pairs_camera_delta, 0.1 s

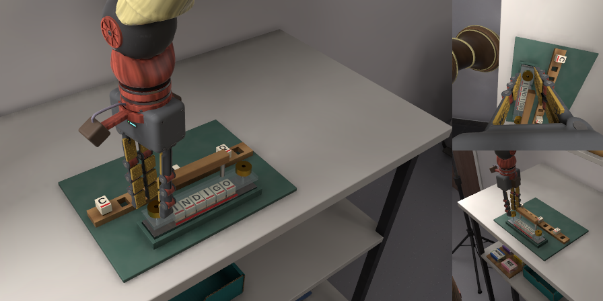R -105 70 713, -3 77 64, -76 -43 49, 32. Camera 597, 3 -77 -64

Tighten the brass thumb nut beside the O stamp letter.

position x=+3 y=-26 z=-20 rotation rx=+0.3 ry=+0.0 rz=+0.4 grip=+3
